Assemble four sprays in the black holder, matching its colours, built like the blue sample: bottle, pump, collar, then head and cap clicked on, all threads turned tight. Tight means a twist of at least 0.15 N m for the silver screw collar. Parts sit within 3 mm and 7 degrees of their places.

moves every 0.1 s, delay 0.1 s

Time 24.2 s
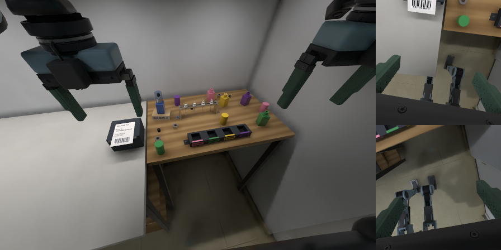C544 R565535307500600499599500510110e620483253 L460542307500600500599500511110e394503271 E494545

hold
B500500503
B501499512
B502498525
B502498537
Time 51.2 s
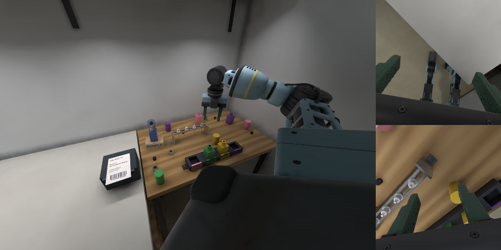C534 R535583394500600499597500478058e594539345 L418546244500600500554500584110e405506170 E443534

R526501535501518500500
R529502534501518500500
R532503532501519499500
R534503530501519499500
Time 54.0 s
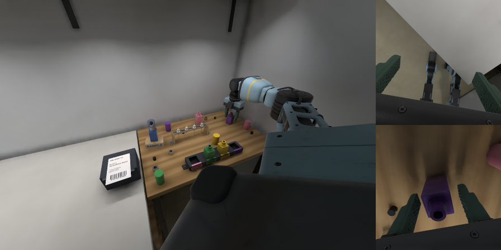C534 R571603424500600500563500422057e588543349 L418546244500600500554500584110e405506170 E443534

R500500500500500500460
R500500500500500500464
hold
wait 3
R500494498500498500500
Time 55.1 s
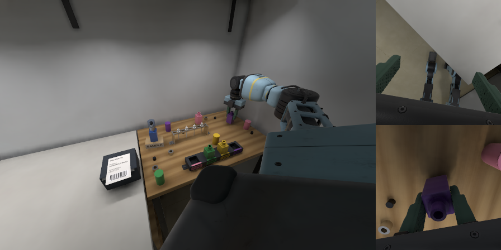C534 R570598420501600500570500429036e594539345 L418546244500600500554500584110e405506170 E443534

R494488470499482501500
R494490469499482501500
R494492469500481500500
R494493469500481500500e518492483
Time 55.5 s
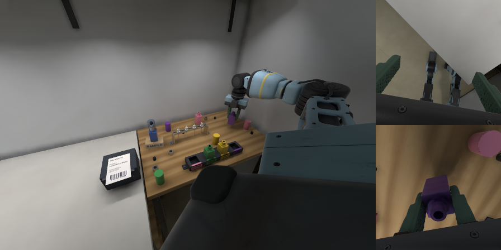C534 R568593407500600500586500450036e604532337 L418546244500600500554500584110e405506170 E443534

R494494469499481500500
R494495469499481500500
R494496469500481500500
R494497469500481500500
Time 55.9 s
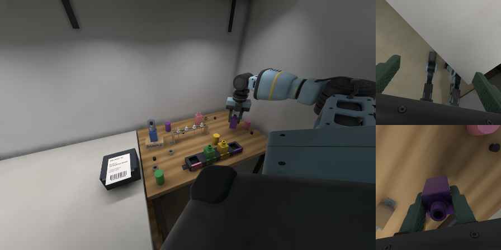C534 R565591394500600500597500476036e610529330 L418546244500600500554500584110e405506170 E443534

R494497469499481500500
R494498470499482500500
R494499470500482500500
R494500469500481500500e510498485
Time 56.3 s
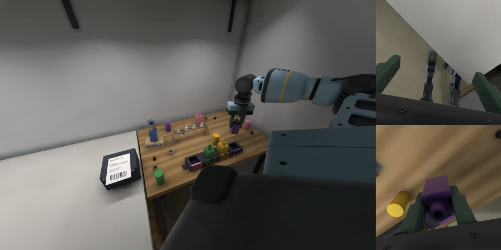C534 R562590380500600500600500504036e615526323 L418546244500600500554500584110e405506170 E443534

R494501470499481500500e510500486
R494502472499483500500
R495504475500485500500
R497506482500489500500
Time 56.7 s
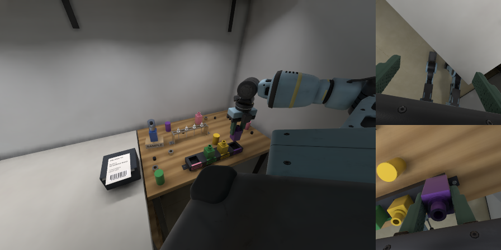C534 R560590368500600500595500531036e618525318 L418546244500600500554500584110e405506170 E443534

R498506489499493500500
R499503495
R499501499
hold
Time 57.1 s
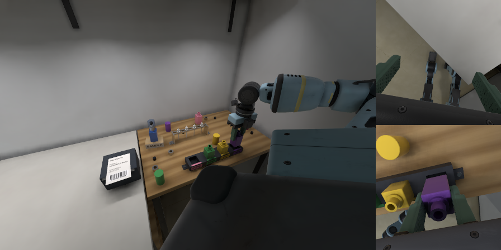C534 R559592364500600499592500539036e619525317 L418546244500600500554500584110e405506170 E443534

hold
R500500500
R500501500
R500502500501500501500
R500503500
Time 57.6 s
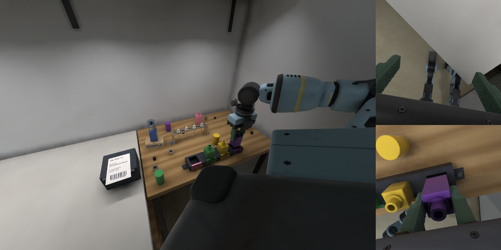C534 R559593364500600500592500539036e619525317 L418546244500600500554500584110e405506170 E443534

R501504500
R500505500
R500506501
R500506501
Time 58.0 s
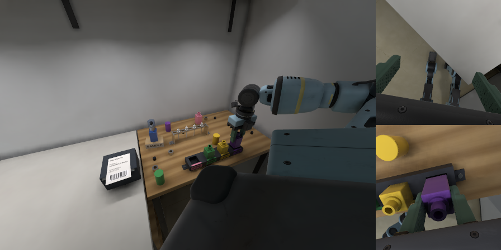C534 R559595364500600500592500539036e619525317 L418546244500600500554500584110e405506170 E443534

R500506500
R500505500
R500499500
hold
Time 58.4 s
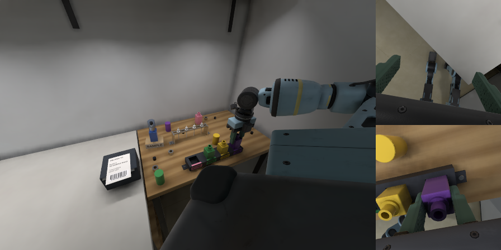C534 R559596364500600500592500539036e619525317 L418546244500600500554500584110e405506170 E443534

hold
hold
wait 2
R500496500
R500493500500500499500
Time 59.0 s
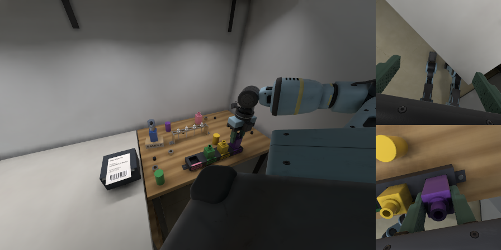C534 R559595364499600500592500539036e619524317 L418546244500600500554500584110e405506170 E443534

R500491500
R500492500
R500495500499500500500
hold
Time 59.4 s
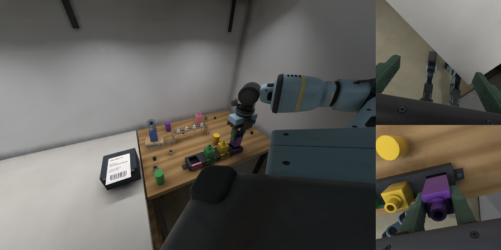C534 R559592364500600500592500539036e619524317 L418546244500600500554500584110e405506170 E443534

R500500500
hold
hold
R500501500
R500502500
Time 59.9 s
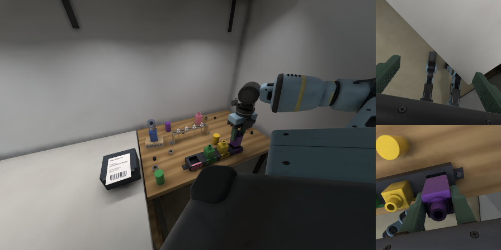C534 R559592364500600500592500539036e619524317 L418546244500600500554500584110e405506170 E443534

R500504499
R500505499
R500505500
R500505500
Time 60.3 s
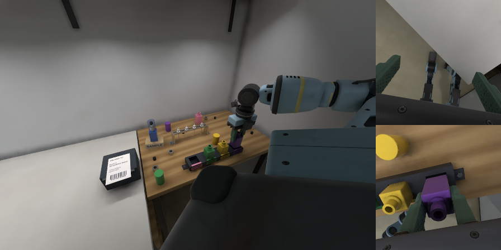C534 R559594363500600499592500539036e619524317 L418546244500600500554500584110e405506170 E443534

R500506500
R500506500
R500505500
R500505500
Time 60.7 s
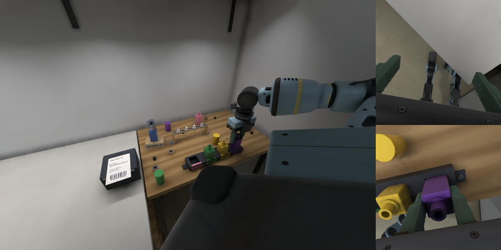C534 R559597363500600500592500539036e618524317 L418546244500600500554500584110e405506170 E443534

R500506500
R500506500
R500505500
R500505500
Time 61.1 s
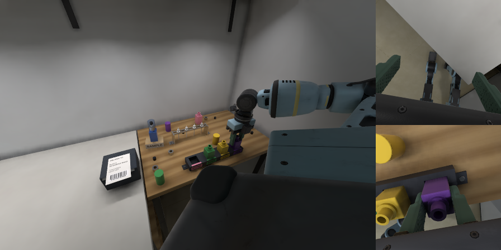C534 R559600363500600500592500539036e618524318 L418546244500600500554500584110e405506170 E443534

R500505500
R500505500
R500503500
hold
